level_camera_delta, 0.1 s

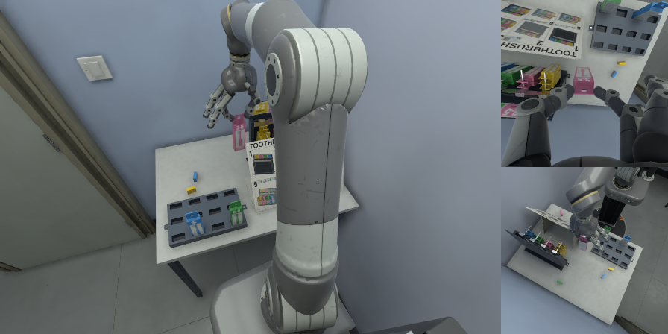R -41 448 636, -5 100 -1, -93 -5 -37, 34, tips 0 -31 176, 30 108 169, 0 27 178, -30 108 169. Base. Head -23 49. Camera 819, 0 75 66, 100 0 0

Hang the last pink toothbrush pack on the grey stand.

R554477527498501497485t500504499i500501500m500495499r500500500 E501500
